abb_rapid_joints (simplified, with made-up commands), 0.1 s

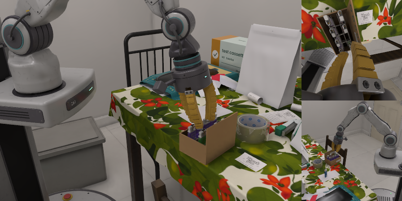R joints 6 42 103 21 -61, 549 -51 106, 24 -3 -97, 79 -57 21, 22. Torso joints 467. Camera 591 -665 441, -24 88 -41, 97 25 -4
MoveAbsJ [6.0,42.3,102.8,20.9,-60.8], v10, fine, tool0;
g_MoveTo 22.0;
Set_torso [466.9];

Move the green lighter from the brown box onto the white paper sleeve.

MoveAbsJ [6.3,43.4,102.1,20.5,-61.2], v50, fine, tool0;
g_MoveTo 20.6;
